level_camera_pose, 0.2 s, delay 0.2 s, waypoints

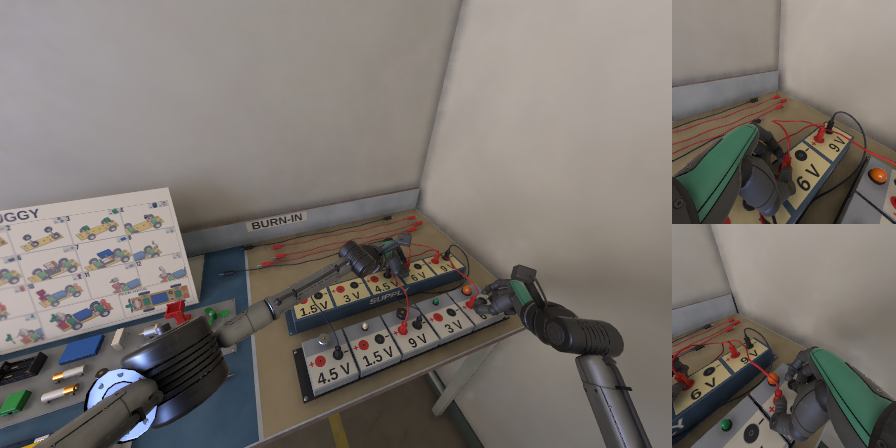R 336 478 352, -44 78 45, 71 -1 70, 14, tips 17 27 106, 17 68 107, 6 44 74, -10 40 66, -21 39 59. L 193 489 456, 65 76 -3, -10 5 -99, 0, tips 19 -36 108, 18 -57 110, 6 -45 63, -10 -43 56, -22 -42 51. Base. Head 0 31. Camera 541, 0 59 80, 100 0 0
R584620338456578545571499570014t500500500i500500500m500500500r500500500l500500500 L548622364565576497490505401000t500500500i500500500m500500500r500500500l500500500 B500500500 E500500

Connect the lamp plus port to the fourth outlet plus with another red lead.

R585617337457578545571499570013t500501501i500498501l500500499 L548620364565576497490505401014t498510500i499489498m500501511r500503509l501503507 B501500500
